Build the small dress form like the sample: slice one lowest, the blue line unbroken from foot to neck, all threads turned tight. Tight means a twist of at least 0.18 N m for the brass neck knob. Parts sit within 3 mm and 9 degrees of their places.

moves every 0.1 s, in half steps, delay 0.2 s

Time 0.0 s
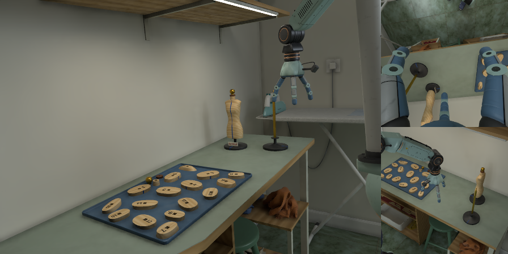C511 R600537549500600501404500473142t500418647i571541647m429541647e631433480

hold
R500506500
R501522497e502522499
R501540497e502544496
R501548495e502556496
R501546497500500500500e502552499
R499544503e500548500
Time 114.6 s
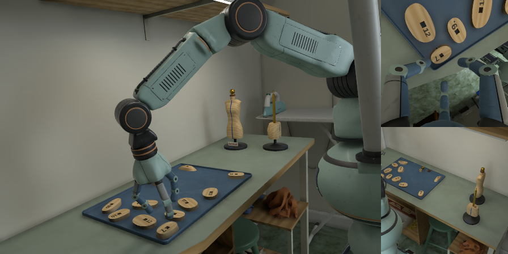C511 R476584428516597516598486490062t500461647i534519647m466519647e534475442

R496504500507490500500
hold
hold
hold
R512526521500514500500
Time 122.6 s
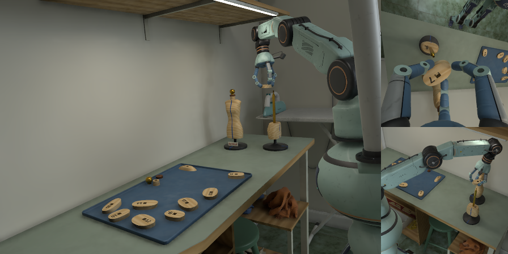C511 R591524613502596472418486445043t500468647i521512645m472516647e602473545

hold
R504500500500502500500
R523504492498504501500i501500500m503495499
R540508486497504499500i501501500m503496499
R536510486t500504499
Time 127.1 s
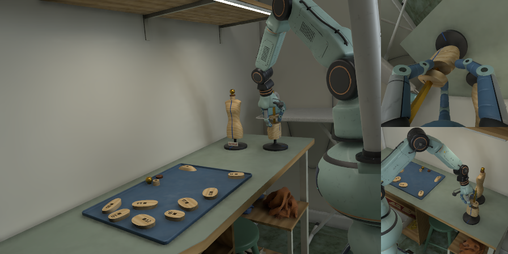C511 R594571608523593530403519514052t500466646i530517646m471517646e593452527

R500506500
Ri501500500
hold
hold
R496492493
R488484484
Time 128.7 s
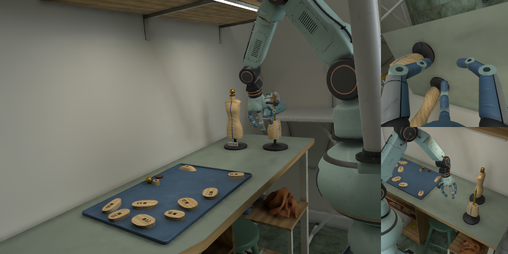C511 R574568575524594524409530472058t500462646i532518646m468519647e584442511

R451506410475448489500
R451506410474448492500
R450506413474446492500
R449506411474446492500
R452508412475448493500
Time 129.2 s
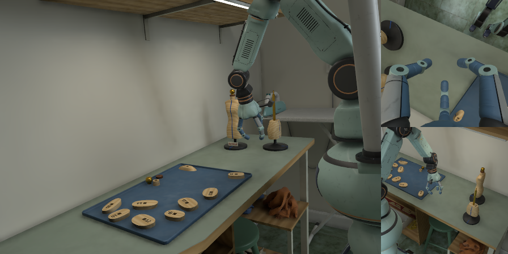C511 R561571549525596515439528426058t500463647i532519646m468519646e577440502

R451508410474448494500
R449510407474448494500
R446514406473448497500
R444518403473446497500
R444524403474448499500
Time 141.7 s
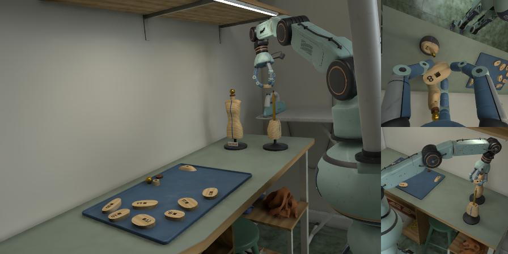C511 R591524612506596472425486435039t500468646i519511645m475514646e601472544

R537510488
R520510495502504499500t500503499i502501500m502496499
R508512498
R502516499
R500522500i501501501
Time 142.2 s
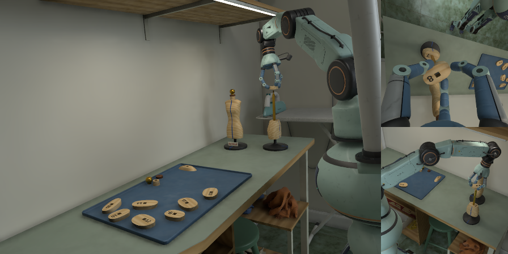C511 R598526610505596472421487440040t500468646i520511645m475514646e604467541

R500528500t500502500m502497500
R500524500t500501500i499500500m501499500
R500518500t500499500i500500499m499501500
R501512497514502501500t500497500i502501500m497502500
R500508493530502504500t500496500i504502500m496502500
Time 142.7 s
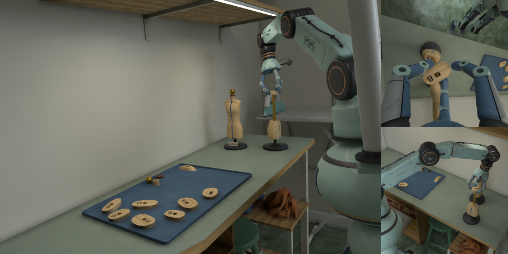C511 R599532610505596472421487440041t500467647i521512645m475515647e604466541

R501504486535504505500
R502506487537504504500t500501500i506504501m497501500
R502510492536504502500t500501500i506504501m498501500
R500512491534506503500i506503501
R500514491535506505500i504502501m499501500
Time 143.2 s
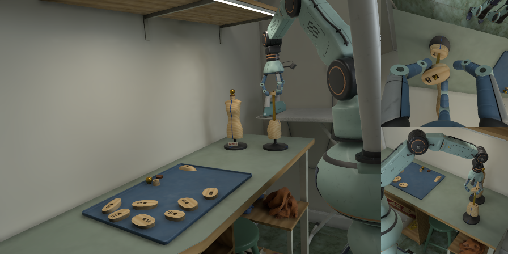C511 R599535609501600499420501441050t500464647i525515645m471517647e604449528

R501516490537504504500t500505500i497498501m505497500
R502518492536504502500i497498501m505497500
R500518493532504503500t500505500i496498500
R498512497520502502500t500501500i499499500m501499500
R499506498507504500500t500503499i495497498m504498498
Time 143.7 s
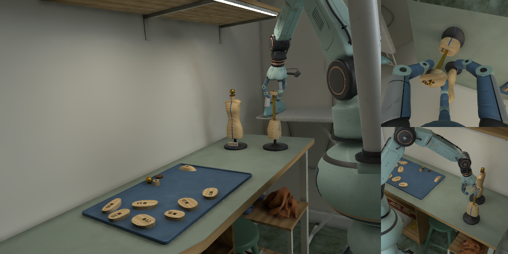C511 R599539607498595532416516448046t500469647i527516647m473515647e604437513

R496504500502516499500t500503500i498499500m502499500
R492502502500530500500t500503499i496498499m504498499
R489500501500536500500
R489498501500536500500t500501500
R492500502500538500500t500499501i501501501m499501501
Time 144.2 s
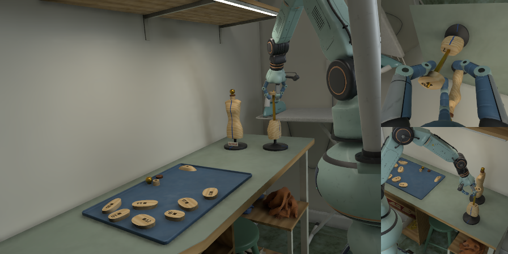C511 R598541607504593538409519463038t500473646i523513646m477513646e603436510

R490500503500538500500m498501501
R490500503499538498500
R491500505499538498500
R491500505500538500500
R491502505500534500500
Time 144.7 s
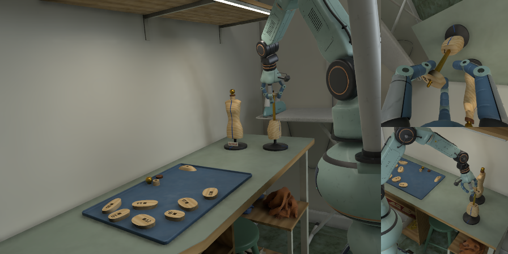C511 R596541607517593534402519497039t500472647i524514647m476514647e599438513

R495512503502520499500
R498526501
R500546500500502500500
R502564499
R500572500
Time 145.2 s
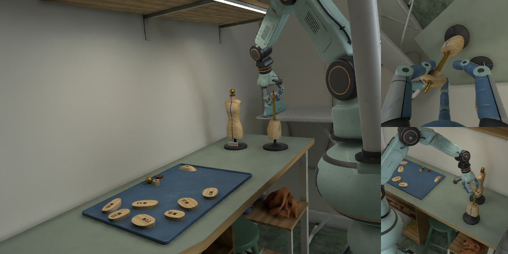C511 R594544608524592530403519516039t500472647i524514647m476514647e596441516

R500570500
R500572500
R500568500t500495500i506503500m495503500
R499550498t500492500i508504500m492505500
R501528497m493504500
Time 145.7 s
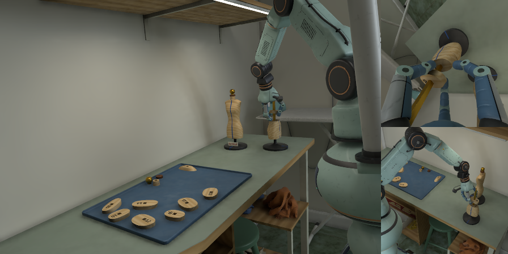C511 R594564608524592530403519517040t500472647i524514647m476514647e594449525

R502512499
R502506499t500498500
R500504500
hold
hold
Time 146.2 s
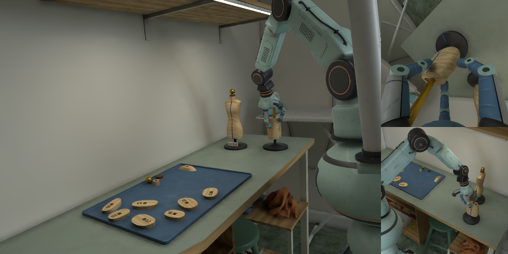C511 R595570608524592530403519517056t500464647i531518647m469518647e593452528

hold
R494492494
R489484485
R481474474
R468464461500498500500m499500500
R455466441496494498500
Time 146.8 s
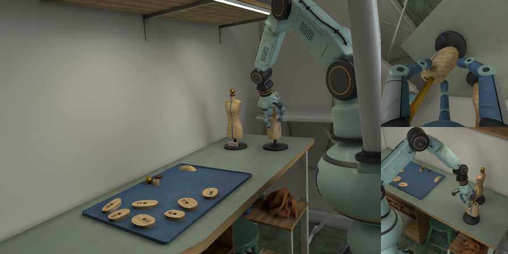C511 R593569607524592530403519517057t500463647i531518647m469518647e592451526

R446476422494488497500
R441492414491484496500
R442502411487482494500
R442508411487480494500
R441512409487478494500
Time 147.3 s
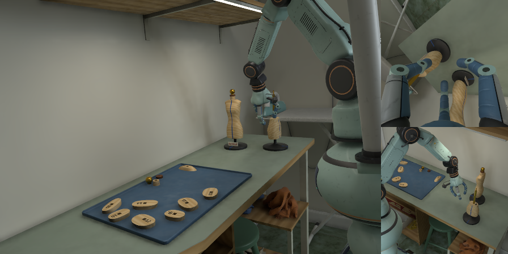C511 R581562589523593529403522508057t500463647i531518647m468518647e588442514

R443516408485478495500
R444516410485476495500
R445518412485474495500
R444518410484474496500
R444518410484474496500
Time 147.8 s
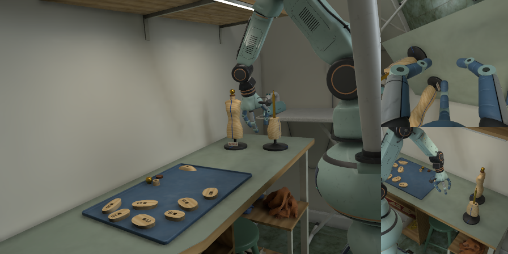C511 R565565564524594523405528485057t500463647i531518647m468518647e581439504

R446516409484474496500
R445516407484472496500
R444516410482472497500
R444516410482472497500
R443514413482470497500
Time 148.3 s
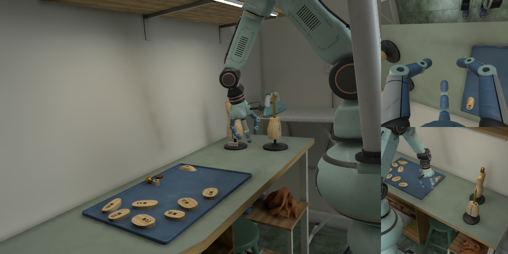C511 R550570538524596516414529458057t500463647i531518647m468518647e573439496

R439512413482470497500
R437510414483472498500
R433508414481470499500
R432506417481470499500
R428504422481470499500
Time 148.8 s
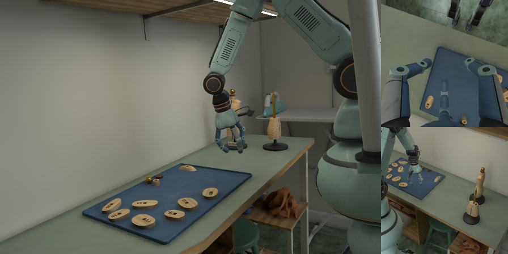C511 R534573513525597508431523431057t500463647i531518647m468518647e564442488

R426504423482470501500
R424504424482472501500
R424502424482472501500
R421504426483472503500
R421504426483472503500
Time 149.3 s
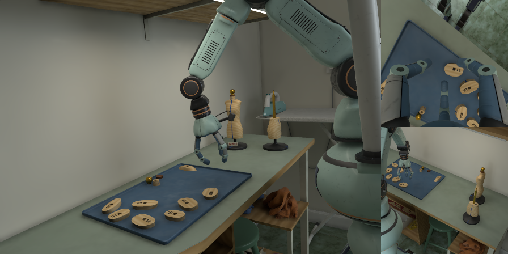C511 R514574490525597499454511412057t500463647i531518647m468518647e554448480

R422508427485472502500
R422510427485474502500
R422516427484476504500
R424524431486478503500
R432532437488480502500
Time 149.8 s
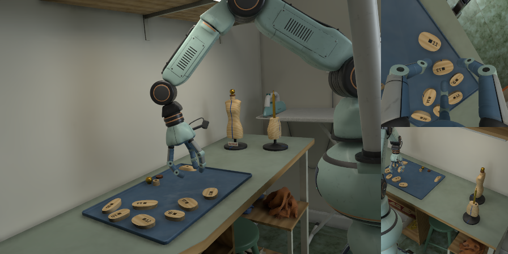C511 R493576469526596492479497402057t500463647i531518647m468518647e542458472

R444538447489482504500
R463534464493488504500
R482526480495494503500
R494514494
hold
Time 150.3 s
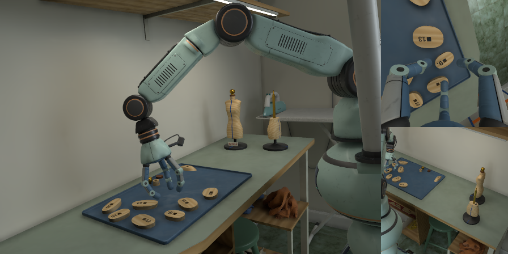C511 R476584453526596487498487401057t500463647i531518647m468518647e531474465

hold
R500500500
R503504498
R523522487
R542542476
